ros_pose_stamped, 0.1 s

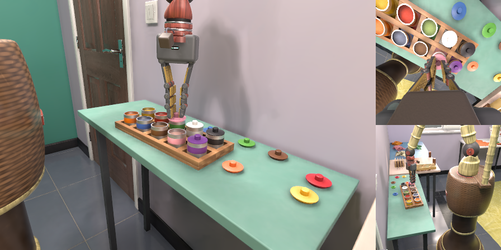R 486 -196 114, 0 0 -100, 66 -75 0, 14. Camera 184 -646 275, 56 75 -35, 81 -59 4
pose: {position: {x: 0.4857, y: -0.1961, z: 0.1143}, orientation: {x: -0.936, y: -0.352, z: -0.001, w: 0.002}}
gripper: {position: 0.0139}

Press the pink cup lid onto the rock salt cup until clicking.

pose: {position: {x: 0.4845, y: -0.1983, z: 0.1109}, orientation: {x: -0.936, y: -0.352, z: 0.001, w: 0.000}}
gripper: {position: 0.0099}
